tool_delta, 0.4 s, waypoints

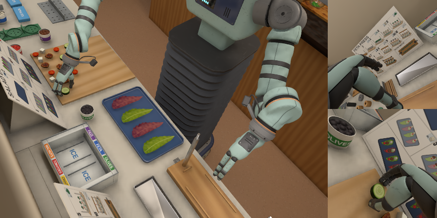R -245 882 779, 0 100 0, -55 0 -84, 43, tips 13 12 104, 17 67 105, 3 67 105. L 282 623 361, 0 100 0, 69 0 73, 81, tips 13 10 103, 18 -89 104, 3 -90 105. Base. Camera 908, 13 76 64, 98 -17 0

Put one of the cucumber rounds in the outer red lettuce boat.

R500500500500500500478t500509500i500491500m500491500 L500500500 B500500500
